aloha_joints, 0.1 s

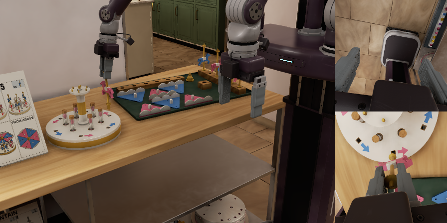R joints 43 47 22 70 13 34 -53, 451 -519 1012, 18 0 -98, 0 -100 0, 21. L joints -3 19 25 99 0 37 3, 440 167 1107, 0 0 -100, 0 -100 0, 94. Torso joints 862. Base. Camera 1074 770 1466, -53 -75 -40, -81 58 -2
[-0.054, 0.329, 0.439, 1.721, -0.001, 0.653, 0.055, 1.00, 0.755, 0.823, 0.390, 1.217, 0.223, 0.592, -0.931, 0.22, 0.862, 0.000, 0.000, 0.000]

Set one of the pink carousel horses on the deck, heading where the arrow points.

[-0.054, 0.329, 0.439, 1.721, -0.001, 0.653, 0.055, 1.00, 0.755, 0.832, 0.392, 1.215, 0.220, 0.583, -0.901, 0.12, 0.862, 0.000, 0.000, 0.000]
